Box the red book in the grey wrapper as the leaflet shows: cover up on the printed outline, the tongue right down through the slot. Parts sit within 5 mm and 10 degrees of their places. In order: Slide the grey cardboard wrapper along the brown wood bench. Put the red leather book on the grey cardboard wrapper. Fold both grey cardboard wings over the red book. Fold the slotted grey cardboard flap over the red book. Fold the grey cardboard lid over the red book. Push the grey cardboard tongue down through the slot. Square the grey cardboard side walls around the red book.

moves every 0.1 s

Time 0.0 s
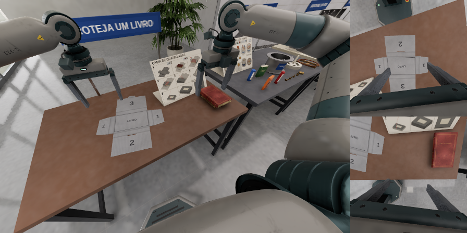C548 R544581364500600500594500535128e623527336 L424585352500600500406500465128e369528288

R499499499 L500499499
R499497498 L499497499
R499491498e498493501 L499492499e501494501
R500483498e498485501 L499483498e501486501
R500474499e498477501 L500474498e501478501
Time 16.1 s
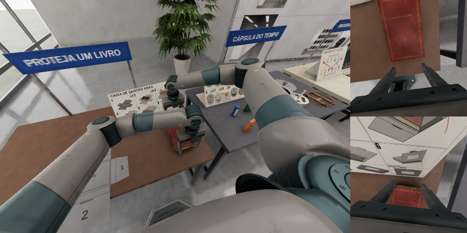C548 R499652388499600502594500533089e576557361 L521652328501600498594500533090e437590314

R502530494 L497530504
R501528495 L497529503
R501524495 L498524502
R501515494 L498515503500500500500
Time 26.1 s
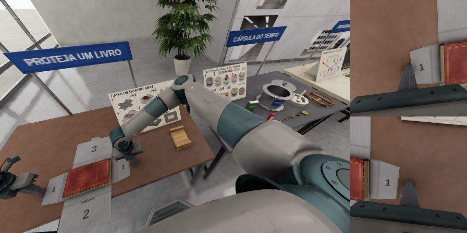C548 R445671317500600500595500532000e515570353 L338671281500600500595500532000e338562206

L504500500
L505497501
L506493501500500498500
L506490501503500492500
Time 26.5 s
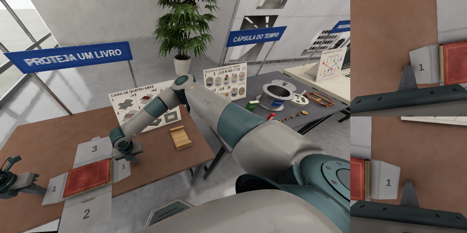C548 R445671317500600500595500532000e515570353 L340670281501600500595499532000e338562206

L507487501505500484500
L507486501508500479500
R500500499 L509484503509500476500
R497500498 L510484503509500476500
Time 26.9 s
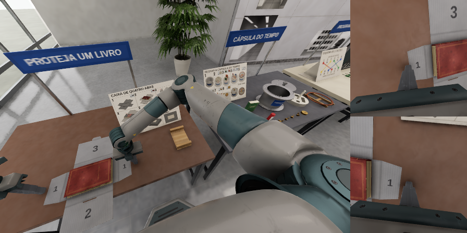C548 R445671317500600500595500532000e515570353 L341666282520598506592479532000e338561202

R494500497 L513484505509500476500
R491500496 L514486505509500476500
R490501496 L516487505509500476500
R490501495 L518490506509500476500
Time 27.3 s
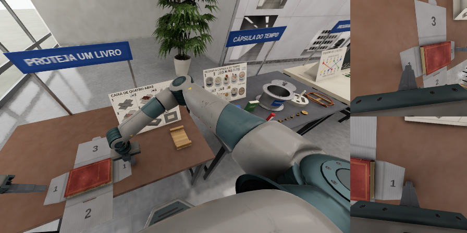C548 R442671317501600500595499532000e512570352 L346662283549586516581448528000e338562201

R492501495 L518492506508499477500
R493500496 L513495505506499484500
R494500497 L506497502
R495498497 L501498500
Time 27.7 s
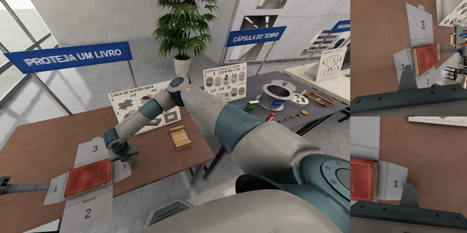C548 R440671316501600500595499532000e510570351 L350660285563575522570433525000e338566204

R496496497e495496498 L499498499
R498495498 L499499498
L499499498
R502498500
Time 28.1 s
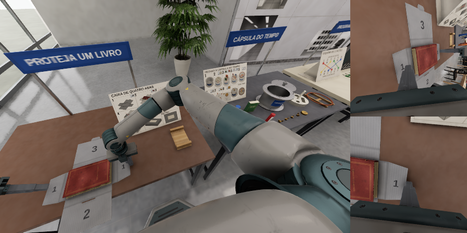C548 R439670315500600500595500532000e509569351 L349661285563574522570433524000e339566204

R504500500 L500498499500500500500
R504503501
R503504500
R500503499
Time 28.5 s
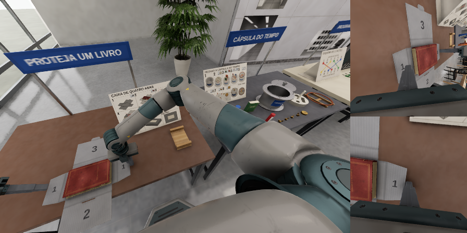C548 R440671316500600500595500532000e510570351 L349660284563574522570433524000e339566204

R498500498
R497497498
R497494498500500501500 L500499499
R497490498497500508500
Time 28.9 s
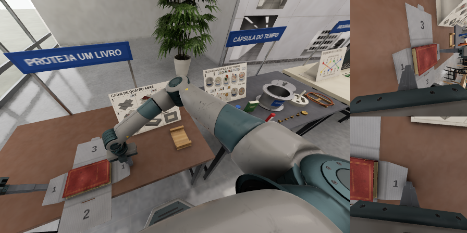C548 R439671315500600500595500532000e509570351 L349660284563574522570433524000e339566204

R496487498495500516500 L500499499
R495486497492500522500
R493485497491500524500 L501498499
R491485495491500524500 L500498499
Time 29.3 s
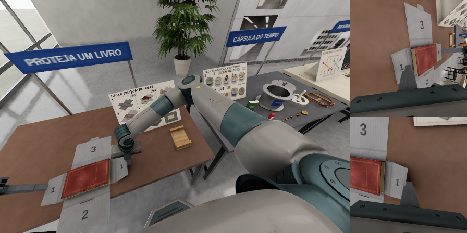C548 R437667315480598493592521532000e521571356 L348660284563574522570433524000e338566204

R489485495491500524500
R487486494492500525500 L499499499
R485487494491500525500 L500499499
R484490493491500525500 L500499499
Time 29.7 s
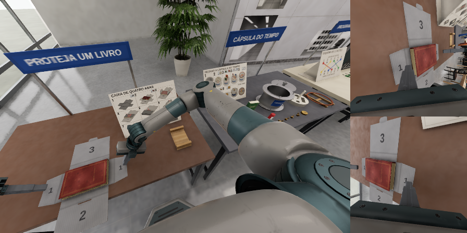C548 R432662313451586483581552528000e537579358 L348660284563574522570433524000e338566204

R484493494492500523500
R490496495494500516500
R495497497497500509500
hold
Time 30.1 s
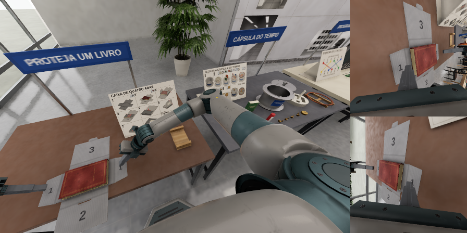C548 R428660312437575478571566524000e546588356 L347660284563574522570433524000e338566204

hold
hold
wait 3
R502499500 L503498500
hold
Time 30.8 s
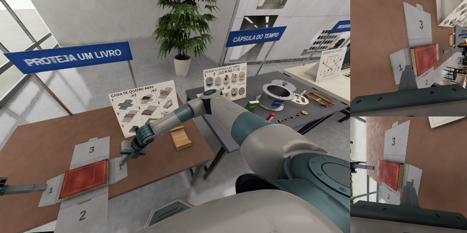C548 R428661312437574478570567524000e547589356 L348660284563574522570433524000e338566204

R503499500
hold
hold
hold
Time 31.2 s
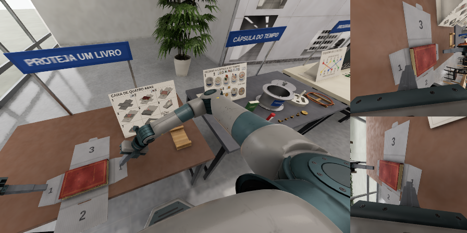C548 R428661312437574478570567524000e548589356 L348660284563574522570433524000e338566204

R504501500502500495500 L497501498498500505500
R507503501504500489500 L492503496496500511500
R509505502506500483500e467472505 L487504494494501517500
R511506502507500480500e461468504 L484505493493501520500
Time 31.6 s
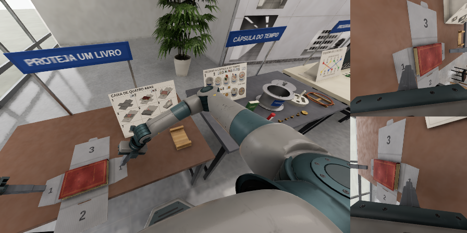C548 R430662312444581481576559526000e543585357 L346661283556581519576441526000e338564203

R512505503508500479500 L482505493493500521500
R513505504508500478500 L482505493493500522500
R514504504508500478500 L482504493493500522500
R514504503508500478500 L483504493493500522500
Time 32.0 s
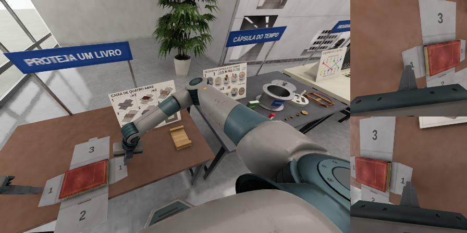C548 R433664313465593488588537530000e529575357 L340663281535593512588463530000e338562200

R513506503508500478500 L484505494493500522500
R511507502508500478500 L486507495493500522500
R508510502507500480500 L491510496493500521500
R505512501507500482500 L495512498494500518500e498502517
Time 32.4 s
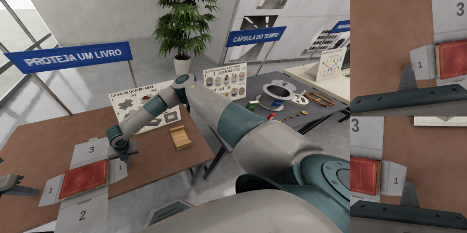C548 R437667314492600497594509532000e515569354 L334667279509600503594491532000e338561201

R502513500505500488500 L499512500496500513500e498502516
R501511500 L500511500e499503512
R501509499 L501508500
R502506500 L501506499
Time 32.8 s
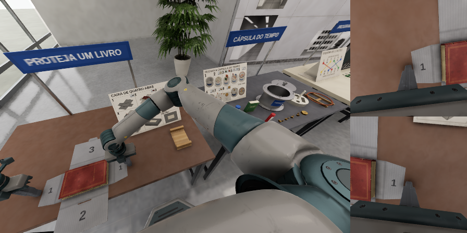C548 R437671314500600500595500532000e508570350 L334671279500600500595500532000e338562204

R502504499500500500500
hold
hold
hold
R498501500 L503500499
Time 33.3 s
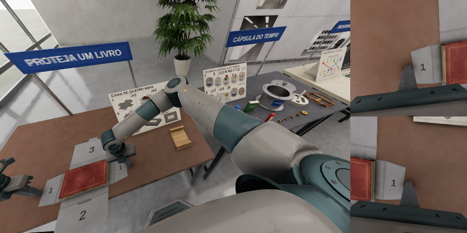C548 R437671315500600500595500532000e507570350 L334671280500600501595500532000e338562205

R495501500 L505500500
R494501499 L507500500
R493500499 L507500501
R495500498 L506499501
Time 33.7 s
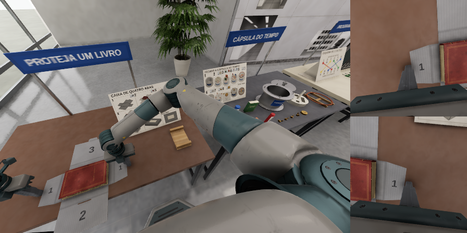C548 R436671315501600500595499532000e506570349 L335671280500600500595500532000e338562205

R497499498 L504498501
R499496498 L504496501
R499494498 L504493501
R499491498 L504491501
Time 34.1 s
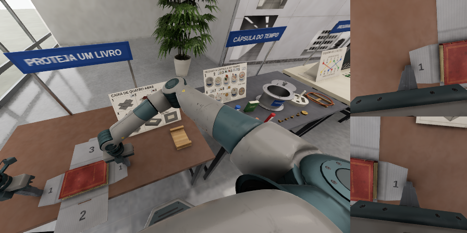C548 R435670314501600500595499532000e505570349 L336670280499600500595500532000e338562205

R498490498 L504490501
R498492498 L504492501
hold
L503497500500500499500
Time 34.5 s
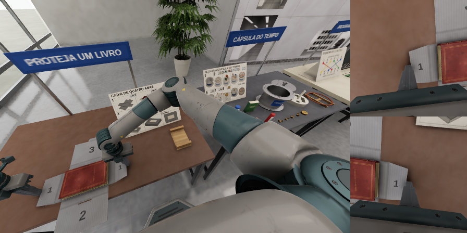C548 R435668314501600500595499532000e505569349 L336668280499600500595501532000e338561204

hold
hold
hold
R498496498498499507500 L504497501502500494500
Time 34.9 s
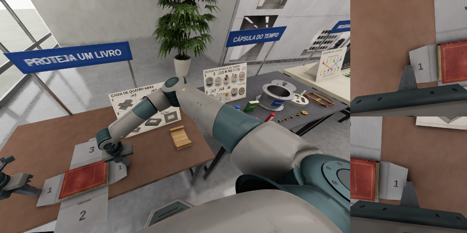C548 R435668314501600500595499532000e505569349 L336668280500600500595500532000e338561204

R497494498496499513500 L505495501504500488500
R496492497493500519500 L506493501507500482500
R495492497492500523500 L507492502508500478500
R494491496491500525500 L508492502509500476500
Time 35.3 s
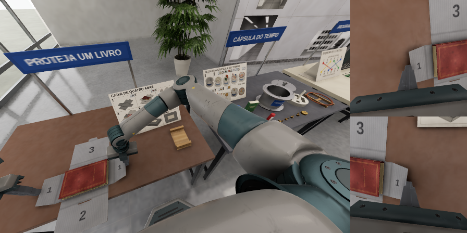C548 R434667314481598494593519532000e516571354 L337666280519598506593480532000e338561202

R494491496491500525500 L509491503509500475500
R492490496490500525500 L510491503509500475500
R491490495490499525500 L511491503509500475500
R489490494490499526500e549531502 L513491504510500475500
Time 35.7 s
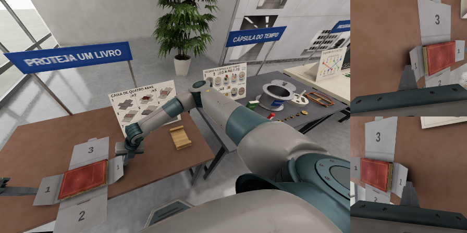C548 R432664314458590486585544529000e533578358 L339664281543589514584455529000e338563202

R489490494491500525500e544532498 L513490505509500476500
R488490494493500520500 L514489505508500482500
R488490494495500513500 L514489505505500488500
R491493496498500507500 L511492503503500494500
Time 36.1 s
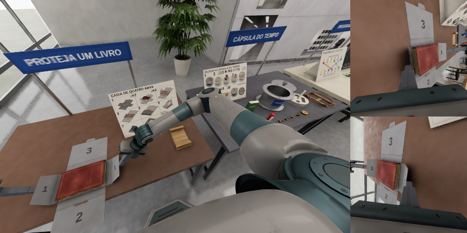C548 R428661312439576479572565525000e545587357 L343661282562576521572435525000e338566204

hold
hold
R500499499
hold
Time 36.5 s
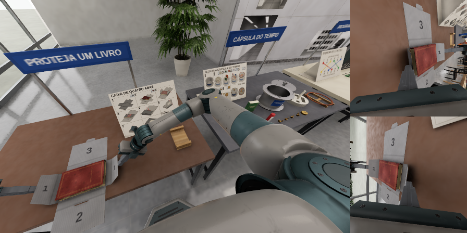C548 R426660311437574478570567525000e545588357 L344660283563574522570433524000e338566204

hold
R497498498497500507500 L502498500
R494497497495501515500 L502496500
R492496496492501521500 L503494500
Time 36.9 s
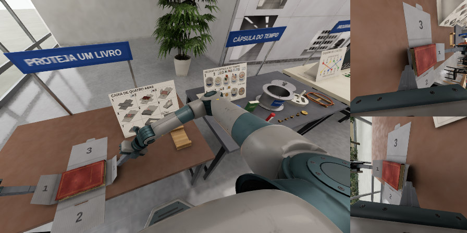C548 R425660311430568476564574522000e548591356 L344660283563574522570433524000e338566204

R491495495492501522500 L503493500
R488493494494500516500 L504492501
R486493493498500508500 L505492501
R483493492501500497500 L507492502
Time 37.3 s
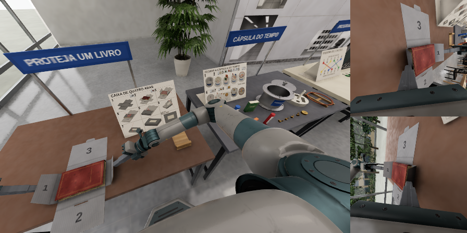C548 R421658310420554473551584517000e554600352 L345658283563574522570433524000e338565203

R484495492504500490500 L507492501
R489498494504500489500 L506494501
hold
hold
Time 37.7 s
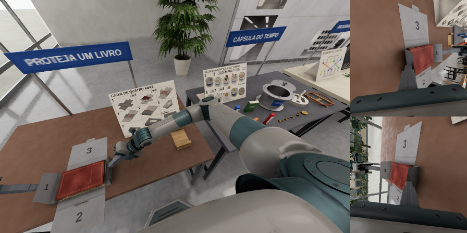C548 R417656308426562475558579520000e546597353 L347657284563574522570433524000e338564203

hold
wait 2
R501502498
R502501498
R505499500
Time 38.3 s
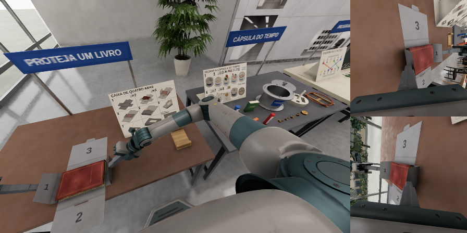C548 R417656308426562475559578520000e545596353 L347656284563574522570433524000e338564203

R510497501
R516499504
R522502506
R526508508
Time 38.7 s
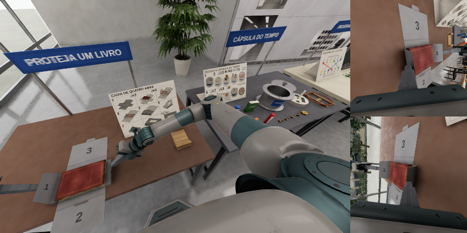C548 R421656309426563475559578520000e549596354 L347656284563574522570433524000e338564202

R527513509e522496503
R525519508
R521520506
R514515503
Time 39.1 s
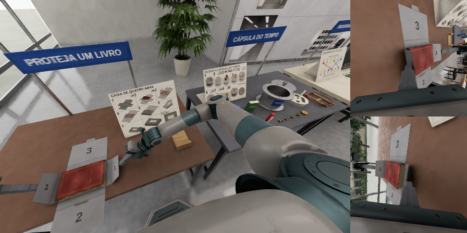C548 R429662312426563475559578520000e557596354 L347656284563574522570433524000e338564202

hold
hold
hold
hold
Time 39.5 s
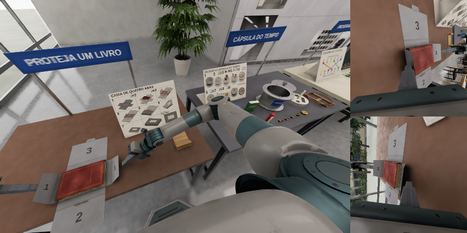C548 R431664312426563475559578520000e558596354 L347656284563574522570433524000e338564202

R495505498
R489510495
R481513492
R476510490
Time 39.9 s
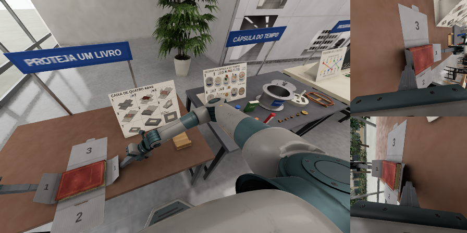C548 R427666311426563475559578520000e555599353 L347656284563574522570433524000e338564202

R475505490
R478499491 L502498500
R482490492 L508496501
R484482494501500499500 L514493503
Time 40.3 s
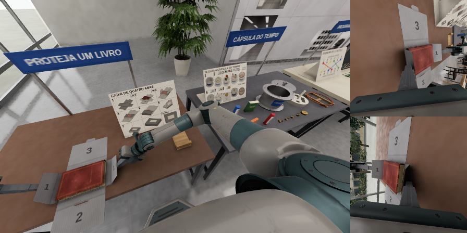C548 R419666308426563475560578520000e547601351 L348656284563574522570433524000e338564202

R482478493502500496500 L522492505
R479478492503500492500e460475505 L526494507499500501500
R475482489505500486500 L528497508497500507500
R473487489507500482500 L527500508494500514500
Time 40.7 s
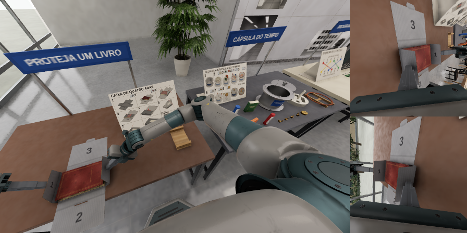C548 R411660306433571477567570523000e536595352 L355655286560577520573436525000e338563201

R472493489508500479500 L526502508493501520500
R474498489508500479500 L524504508493500522500
R482500492506500484500 L517502506495500517500
L510501504
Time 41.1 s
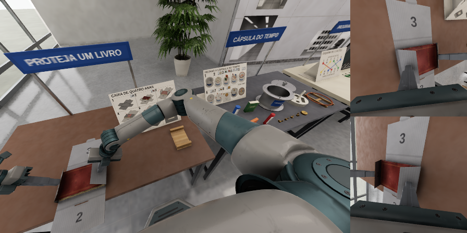C548 R404660303449584483580554528000e513583349 L362656289543589514584454529000e338561201

R498499499
L503499500
hold
hold
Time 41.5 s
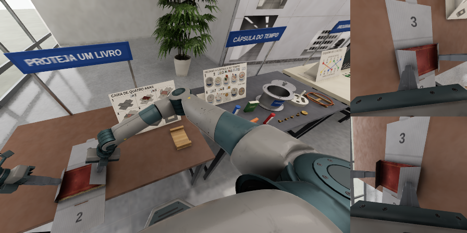C548 R403660303452586484581551528000e511582348 L363656289541590514585457529000e338561202

hold
R495501496502500493500 L507503501497501507500
R489503493504501487500 L512508502495501515500
R484504490505501486500 L516512504493501522500e498503527
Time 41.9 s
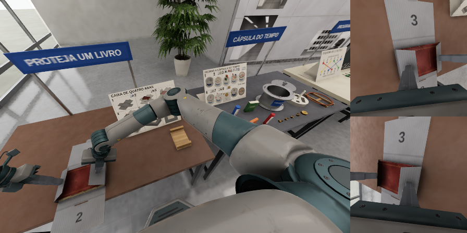C548 R401660302457589485584546529000e506580346 L364658289535593511588463530000e338561203

R484505490504500490500 L514513504492500524500e498504534
R489504492500500500500 L512512504492500525500e498504539
R493502495496500510500 L511509506493500523500e500509542
R497500497494500518500 L511504516e501509539
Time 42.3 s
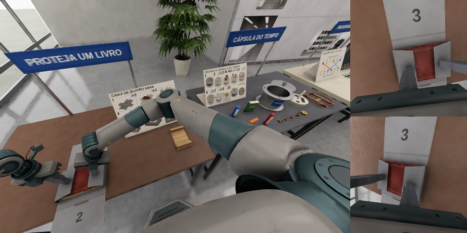C548 R397662300459590486585544529000e499579342 L369662291506600502595494532000e338562214

R499498498493500522500 L511500527499500504528e502507535
R500498498492500523500 L510498534501500498500
R501498498492500523500 L510497535502500496537
R502499498493500520500 L513497527
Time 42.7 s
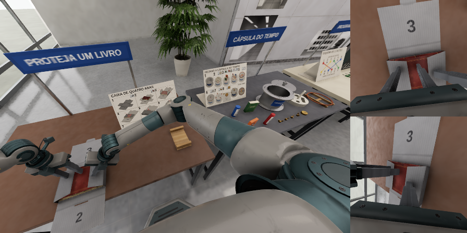C548 R396662299440577480573563525000e512590346 L371662300506600502595494532055e338565225

R503499499494500516500 L517497518501500499527
L520498510
R502499499498500505500 L520498506500500500527
R501498499 L515500504499500501500
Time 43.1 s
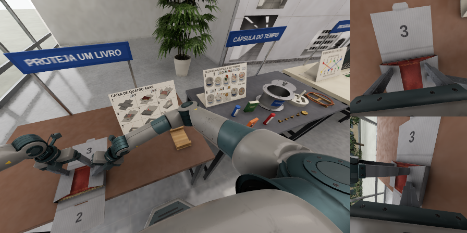C548 R396662299430567476563574521000e521598346 L377662305506600502595493532110e339566230

L508502502499500503500
L503505501499500505500
L502507500499500505500
L502506500499500504500
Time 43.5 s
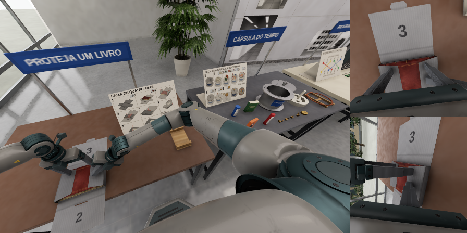C548 R396661299429567476563575521000e521598346 L378664306501600501595499532110e340567234

hold
hold
hold
R507491497499500499500e500491505
R515485491498500497500 L502502499
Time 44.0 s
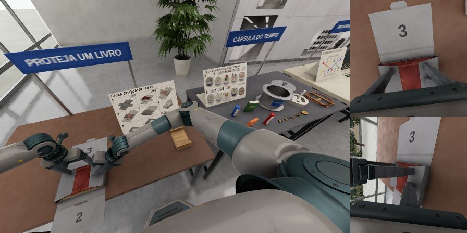C548 R396662299429567476563575521000e521598346 L378664306500600500595500532110e340568236

R528487479496499493500
R538496466494498488500
R545504456493498485500
R548508452492498484500
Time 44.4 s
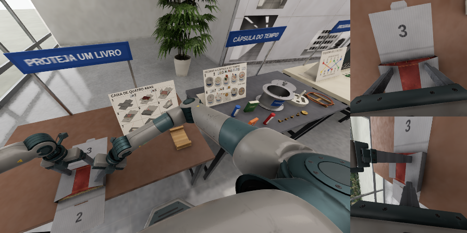C548 R405658292436571472569570518000e523595348 L378664306500600500595500532110e340567235

R549509451491498484500e500500500
R549511451491497484500
R544517452491497484500
R537526452492497484500
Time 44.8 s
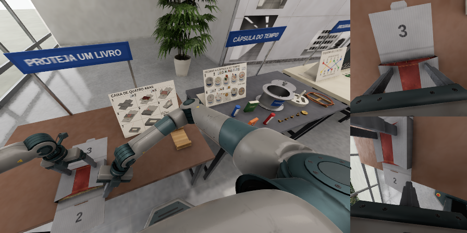C548 R422662274451579462581557513000e523596348 L378664306500600500595500532110e340568235

R524537455492497486500
R510543460494497488500
R493538466495497491500
R481526474
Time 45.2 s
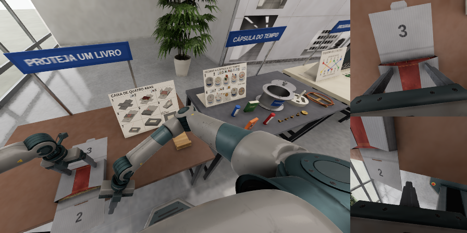C548 R426675260464582454588545512000e517604341 L378664306500600500595500532110e340568236

R480506484500500500500
R487490493503501505500
R493477502506502510500
R493469508508503514500
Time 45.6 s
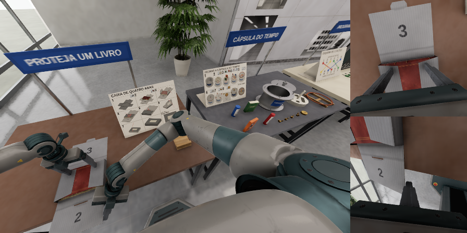C548 R421675257462582456587547513000e512605338 L378664306500600500595500531110e340568236

R490466514510504517500e513497509
R487464519511504519500
R484465525511503520500
R483468529510502520500
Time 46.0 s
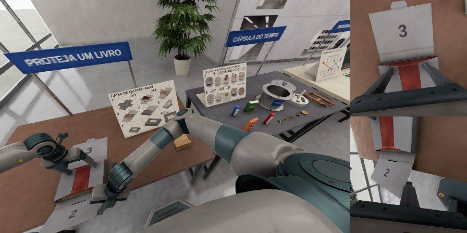C548 R418665262445577467577561516000e517605341 L378664306500600500595500531110e340568236

R482472533509502519500
R481477535508501517500
R481483535505501514500
R481489533502501510500
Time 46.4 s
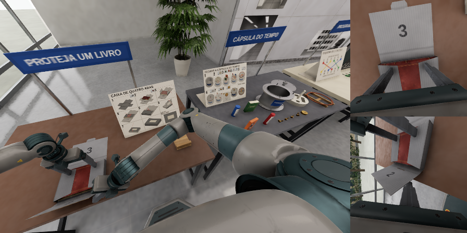C548 R412657273431568475564573521000e524605343 L378664306500600500595500531110e340567236

R483496528
R486501523
R489503518500500501500
R492505514
